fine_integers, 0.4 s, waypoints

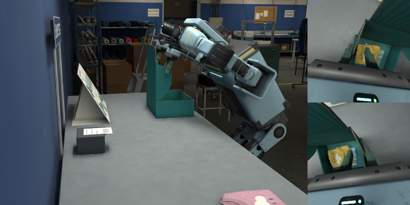R 518 -129 276, 38 2 -93, 4 -100 0, 34. L 523 135 255, 37 1 -93, 1 -100 0, 34. Base. Camera 965 1810 515, -21 -95 -24, -98 22 0
51835,-12871,27553,-30714,-627,-5996,3404,52321,13451,25541,-30783,-186,-5953,3437,0,0,0

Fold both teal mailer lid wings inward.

50750,-13047,32261,-30037,-3506,-5847,3400,51443,13794,27592,-30862,563,-5968,3429,11,0,0
